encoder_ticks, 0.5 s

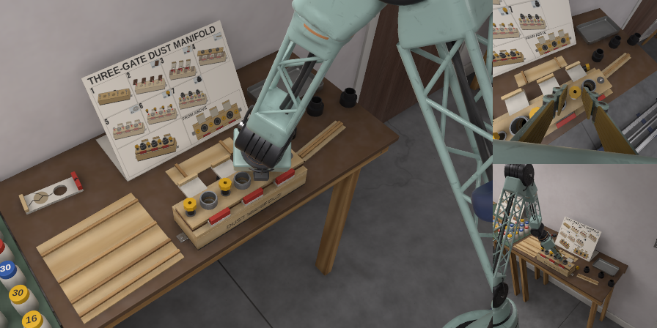R joints -16 30 133 -99 26 149, 694 36 134, 42 -33 -85, -62 -79 0, 41. Torso joints 153. Camera 69 573 1117, 50 -40 -77, -61 -79 1
1870,2392,3566,924,2339,3741,41,153

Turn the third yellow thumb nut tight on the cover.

1915,2379,3517,1240,2260,3384,41,153
